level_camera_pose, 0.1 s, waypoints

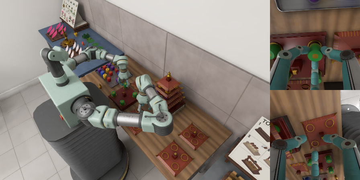R 7 928 696, 0 100 0, -99 0 11, 45, tips 0 -31 147, 27 15 147, -27 15 147. L -142 1043 1037, 0 100 0, 42 0 91, 30, tips 0 24 146, 20 -11 146, -19 -11 146. Base. Camera 1118, -4 73 68, 100 6 0
R502732424500600500401500511045t500500500i500500500m500500500 L464761509500600500542500591030t500500500i500500500m500500500 B500500500

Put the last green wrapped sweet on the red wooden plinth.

R502732424500600500401500512046i500501500m500501500 L464764509499600500542500591015t500488495i486510493m514509492
